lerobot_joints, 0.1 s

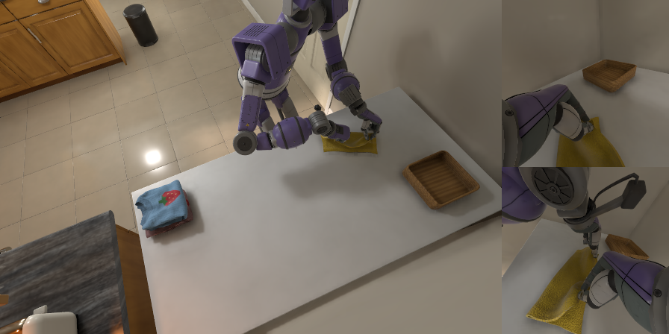R joints 38 47 -40 127 47 -62 21, 372 -77 882, -12 20 -97, 80 60 2, 0, tips 16 39 123, 16 55 124, 7 45 63, -11 44 55. L joints 39 10 -46 112 -18 -93 91, 481 11 879, 29 -30 -91, -76 -64 -3, 0, tips 18 -41 123, 17 -57 124, 7 -45 63, -10 -43 56. Torso joints 468. Base. Camera 565 -756 1833, -37 30 -88, 75 66 -9
{"right_j1.pos": 37.6, "right_j2.pos": 47.3, "right_j3.pos": -39.7, "right_j4.pos": 127.5, "right_j5.pos": 47.4, "right_j6.pos": -61.6, "right_j7.pos": 21.4, "right_grip.pos": 0, "right_thumb_x.pos": 16.1, "right_thumb_y.pos": 39.5, "right_thumb_z.pos": 123.1, "right_index_x.pos": 16.4, "right_index_y.pos": 54.8, "right_index_z.pos": 124.2, "right_middle_x.pos": 6.6, "right_middle_y.pos": 45.5, "right_middle_z.pos": 62.6, "right_ring_x.pos": -10.7, "right_ring_y.pos": 43.6, "right_ring_z.pos": 55.4, "left_j1.pos": 39.2, "left_j2.pos": 9.7, "left_j3.pos": -46.1, "left_j4.pos": 111.9, "left_j5.pos": -18.4, "left_j6.pos": -92.5, "left_j7.pos": 91.2, "left_grip.pos": 0, "left_thumb_x.pos": 17.6, "left_thumb_y.pos": -41.0, "left_thumb_z.pos": 122.7, "left_index_x.pos": 16.6, "left_index_y.pos": -56.8, "left_index_z.pos": 124.3, "left_middle_x.pos": 6.6, "left_middle_y.pos": -44.7, "left_middle_z.pos": 62.7, "left_ring_x.pos": -10.0, "left_ring_y.pos": -42.9, "left_ring_z.pos": 55.6, "t1.pos": 467.7, "forward.pos": 0.0, "left.pos": 0.0, "turn_left.pos": 0.0}

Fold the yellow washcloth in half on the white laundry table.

{"right_j1.pos": 37.8, "right_j2.pos": 46.5, "right_j3.pos": -40.0, "right_j4.pos": 129.4, "right_j5.pos": 46.1, "right_j6.pos": -63.5, "right_j7.pos": 23.3, "right_grip.pos": 0, "right_thumb_x.pos": 20.2, "right_thumb_y.pos": 72.1, "right_thumb_z.pos": 105.8, "right_index_x.pos": 23.5, "right_index_y.pos": 23.6, "right_index_z.pos": 105.9, "right_middle_x.pos": 6.5, "right_middle_y.pos": 44.6, "right_middle_z.pos": 63.2, "right_ring_x.pos": -10.8, "right_ring_y.pos": 43.7, "right_ring_z.pos": 55.4, "left_j1.pos": 38.6, "left_j2.pos": 10.9, "left_j3.pos": -45.4, "left_j4.pos": 114.7, "left_j5.pos": -17.9, "left_j6.pos": -94.0, "left_j7.pos": 90.3, "left_grip.pos": 0, "left_thumb_x.pos": 19.6, "left_thumb_y.pos": -72.0, "left_thumb_z.pos": 105.7, "left_index_x.pos": 22.4, "left_index_y.pos": -24.8, "left_index_z.pos": 106.1, "left_middle_x.pos": 6.5, "left_middle_y.pos": -44.8, "left_middle_z.pos": 62.7, "left_ring_x.pos": -10.0, "left_ring_y.pos": -42.1, "left_ring_z.pos": 56.2, "t1.pos": 467.7, "forward.pos": 0.0, "left.pos": -0.1, "turn_left.pos": 0.0}
